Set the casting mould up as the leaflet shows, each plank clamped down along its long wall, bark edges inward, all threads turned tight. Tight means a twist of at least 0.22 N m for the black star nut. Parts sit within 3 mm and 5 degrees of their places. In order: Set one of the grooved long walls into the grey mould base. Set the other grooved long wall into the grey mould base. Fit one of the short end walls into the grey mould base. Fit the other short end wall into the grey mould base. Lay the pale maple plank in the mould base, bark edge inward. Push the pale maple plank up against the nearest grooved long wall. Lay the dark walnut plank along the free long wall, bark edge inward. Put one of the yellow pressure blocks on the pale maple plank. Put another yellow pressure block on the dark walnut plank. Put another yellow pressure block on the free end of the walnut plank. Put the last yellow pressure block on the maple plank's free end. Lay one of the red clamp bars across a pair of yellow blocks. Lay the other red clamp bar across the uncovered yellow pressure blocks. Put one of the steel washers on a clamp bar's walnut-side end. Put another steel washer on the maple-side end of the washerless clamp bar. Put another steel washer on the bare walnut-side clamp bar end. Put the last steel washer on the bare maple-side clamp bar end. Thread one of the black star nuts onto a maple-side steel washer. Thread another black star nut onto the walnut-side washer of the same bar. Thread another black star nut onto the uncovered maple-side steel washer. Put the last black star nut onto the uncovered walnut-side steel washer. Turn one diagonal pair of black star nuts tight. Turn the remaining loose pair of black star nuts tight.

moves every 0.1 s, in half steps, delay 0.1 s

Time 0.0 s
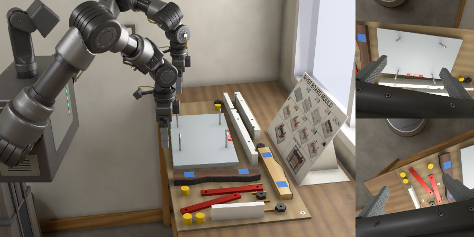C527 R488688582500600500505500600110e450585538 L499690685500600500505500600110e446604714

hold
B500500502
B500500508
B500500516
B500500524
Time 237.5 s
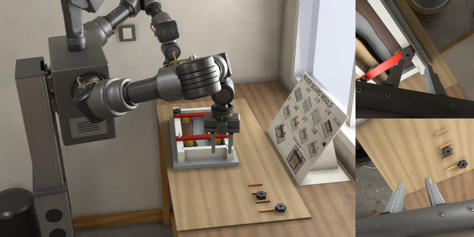C527 R532707589499600500600501491042e513620535 L491718720501600500427501568042e463616767

R596568462499596498500e523548512 L453422551499402503500
R598570461501596497500 L463434543501420502500
R598570461501596497500 L472450531501440502500
R598570461499596498500 L485474518501466502500
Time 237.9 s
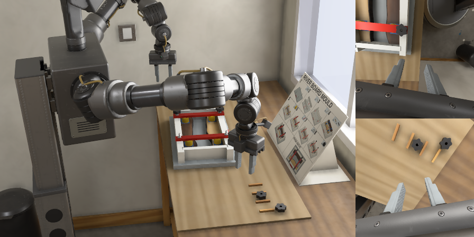C527 R550721582499600500573501432042e518630537 L482702730500600500400500509042e445607775

R594568463499592498500
R580556471499578498500 L501500502500498500500
R559542479501558497500 L502500499500500500500
R533522490501532497500
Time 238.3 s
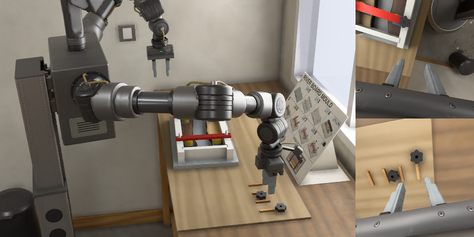C527 R571736574499600500513500401042e523642544 L480697733500600500401500488042e441606777

hold
R503498501499502498500
L498500501
hold
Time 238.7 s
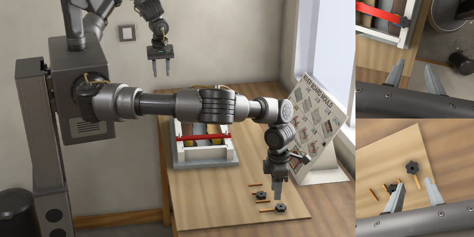C527 R575739572500600500498500400042e524645546 L480697733500600500401500487042e441605776

hold
R512520500
R522540501500502500500
R524562502
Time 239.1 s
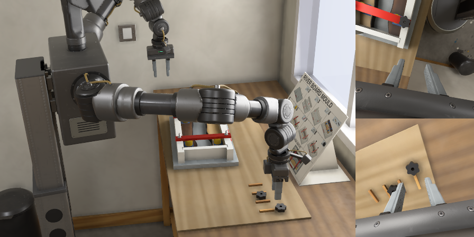C527 R575739572500600500498500400042e525646547 L480697733500600500401500488042e441605777

R520570502
R512562500
R504544500
R500522500
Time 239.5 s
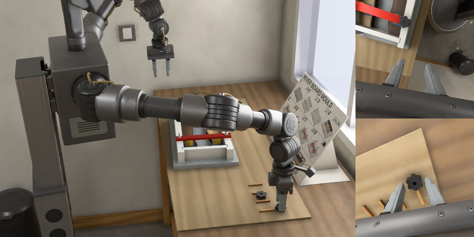C527 R580751572500600500498500400042e527655554 L480697733500600500401500488042e441605777

hold
hold
hold
R500500500500500500460
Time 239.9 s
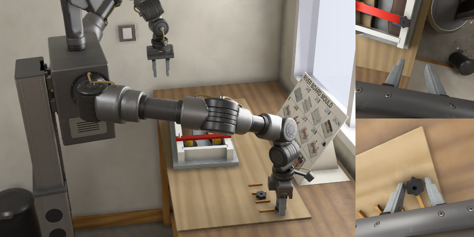C527 R580755572500600500497500400042e527657554 L479697733500600500401500488042e441605777

R500500500501500502460
R499500498501500502460
R500498500500500500469
hold
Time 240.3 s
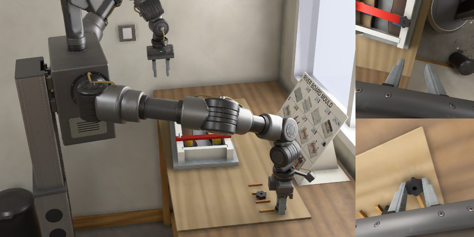C527 R580755572499600500497500400031e527657555 L480697733500600500401500488042e441605777

hold
hold
R498470504500496500500
R493442516500486500500
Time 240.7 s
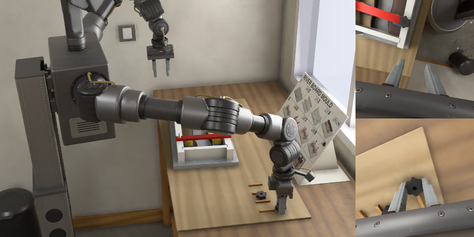C527 R580755573500600500498500400030e527657555 L480697733500600500401500488042e441605777

R483434554500454500500
R467450594500420500500
R460464621500398500500
R460468628501392502500
